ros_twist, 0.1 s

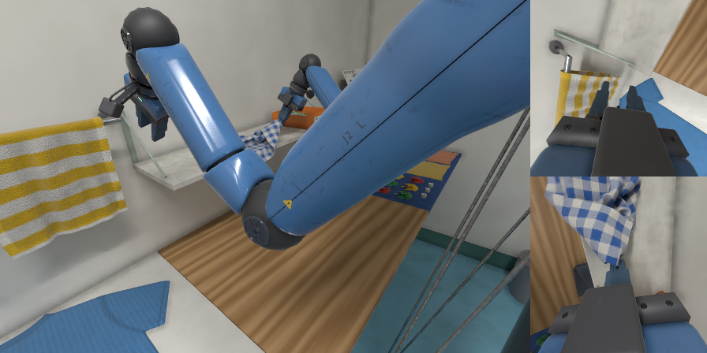R 601 -426 1203, 49 11 -87, 87 -17 47, 2. L 663 92 1298, 64 -29 -71, -75 -1 -67, 34. Base. Camera 170 445 1408, 47 -78 -41, -87 -48 -6

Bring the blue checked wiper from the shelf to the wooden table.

right_twist: {linear: {x: 0.076, y: 0.153, z: -0.001}, angular: {x: -0.01, y: 0.00, z: 0.22}}
right_gripper: {position: 0.000}
left_twist: {linear: {x: 0.000, y: 0.000, z: 0.000}, angular: {x: 0.00, y: 0.00, z: 0.00}}
left_gripper: {position: 0.034}
cmd_vel: {linear: {x: -0.008, y: -0.046}, angular: {z: -0.18}}
